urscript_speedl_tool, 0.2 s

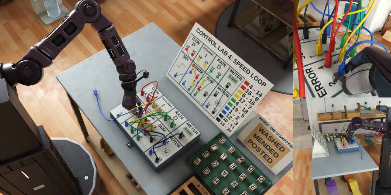R -19 1103 622, 45 87 -20, -32 -5 -94, 0, tips 22 44 99, 12 60 107, 5 38 53, -8 36 47, -18 35 43. Base. Camera 1170, 1 85 53, 100 -1 0

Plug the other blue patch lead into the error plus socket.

speedl(in_tool([-0.011, 0.005, -0.005, 0.22, 0.02, -0.42]), a=5)
rq_move(255)
set_thumb([0.000, 0.000, 0.000])
set_index([0.000, 0.000, 0.000])
set_middle([0.000, 0.000, 0.000])
set_ring([0.000, 0.000, 0.000])
set_little([0.000, 0.000, 0.000])
set_base([0.000, 0.000, 0.00])
